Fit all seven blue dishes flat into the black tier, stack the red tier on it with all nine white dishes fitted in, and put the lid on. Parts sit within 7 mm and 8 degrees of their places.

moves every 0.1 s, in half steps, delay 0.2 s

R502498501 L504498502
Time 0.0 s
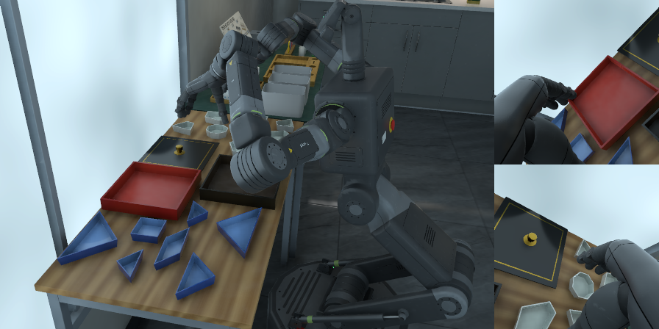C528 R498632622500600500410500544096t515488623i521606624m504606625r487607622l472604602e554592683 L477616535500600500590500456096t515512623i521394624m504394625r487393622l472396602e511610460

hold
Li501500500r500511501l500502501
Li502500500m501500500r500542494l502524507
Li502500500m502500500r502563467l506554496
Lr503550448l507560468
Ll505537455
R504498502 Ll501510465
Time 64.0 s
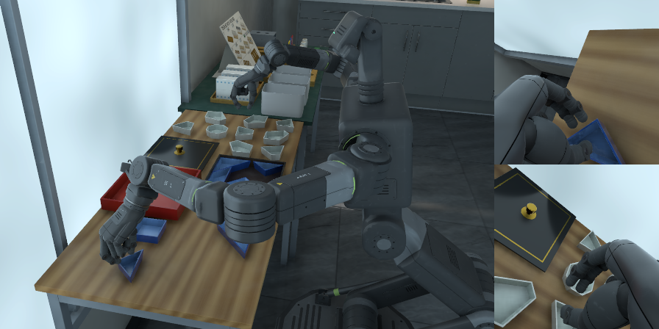C528 R503652644500600499402500521022t515529625i524565625m506565625r490541566l479539560e598621670 L430680469510599507578488561022t514472624i523435626m507435625r490460566l478461560e506618429

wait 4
L502498501
hold
hold
hold
L502510501t501496500i500506500m500505500
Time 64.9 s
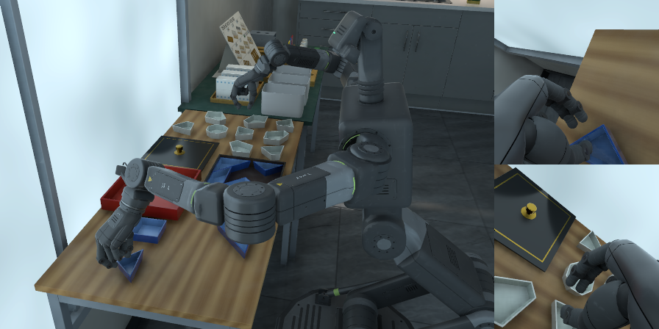C528 R503652644500600499402500521022t515529625i524565625m506565625r490541566l479539560e598621670 L430680468510599507577488562022t514472624i523435626m507435625r490460566l478461560e506619430

L504524502
L504532500t500496500i500506500m500505500
L503530499t500497501i500506500m500505500
L501522498t500497500i500506500m500505500
L501516498t500496500i500507500m500505500e499500502
Lt500495500m500505500
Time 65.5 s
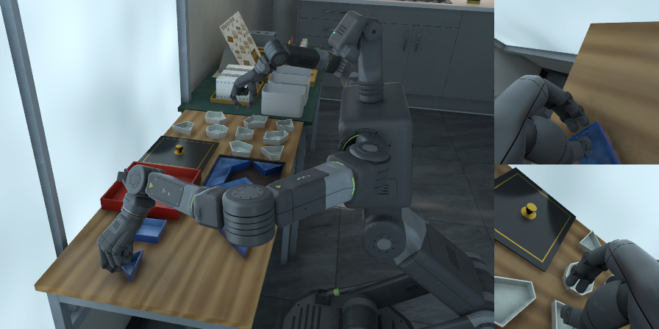C528 R503652644500600499402500521022t515529625i524565625m506565625r490541566l479539560e598621670 L430685468510599507577488562011t515467624i524442626m507441625r490460566l478461560e505621430

Lt500495500i500504499m500505500
Lt500499500i500503499m500501500
Lt500495498i499505498m499502498l501500499
Lt501490496i498507498m499504497r500500497l501500497
Lt501487495i498507497m499505497
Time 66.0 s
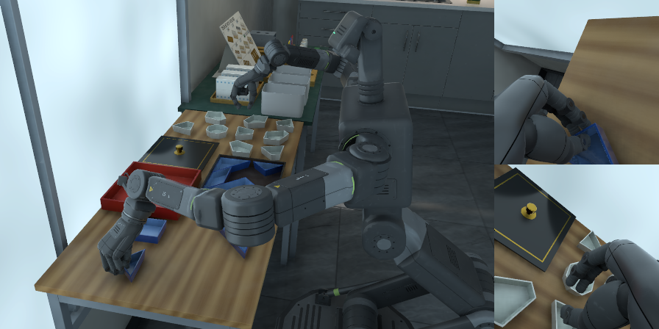C528 R503652644500600499402500521022t515529625i524565625m506565625r490541566l479539560e598621670 L430687468510599507577488562001t515463625i524448626m507447626r490460566l478461560e505621430

Lr500500497l501500497
L505490504500504500500t502487496i498507498m500506498r500500497l501499497
L510476516500514500500
L522462534500528500500r500500497l500500498
L536456556500546500500r500499497l500500498
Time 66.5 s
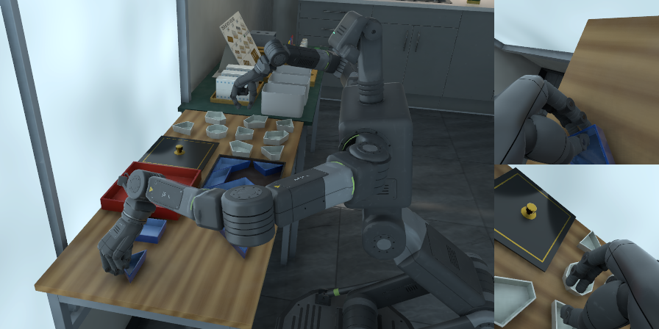C528 R503652644500600499402500521022t515529625i524565625m506565625r490541566l479539560e598621670 L430687468510599507578488562000t515462624i524450625m506447625r490460562l479461555e505621430

L546456569500558500500
L551458578500566500500
L552462580502568501500i498507497r500499498l500499499e509484491
L552468580502568501500e508482493
L552476578500566500500
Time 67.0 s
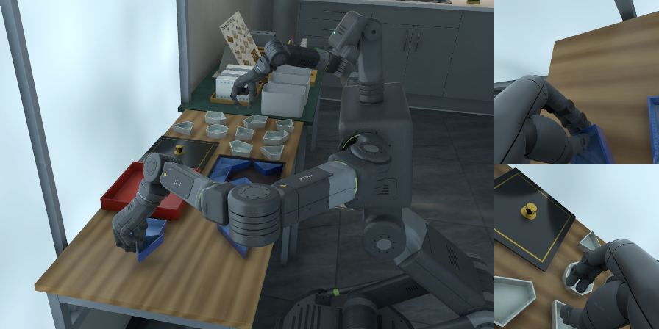C528 R503652644500600499402500521022t515529625i524565625m506565625r490541566l479539560e598621670 L438678481511599503595488530000t515462624i524450626m506448625r490459558l479460553e508618427

L552478580500566500500r500499499l500499499
L553482581501568498500
L553482581503568499500
L553484581503568499500
L552484580502566501500e483492523
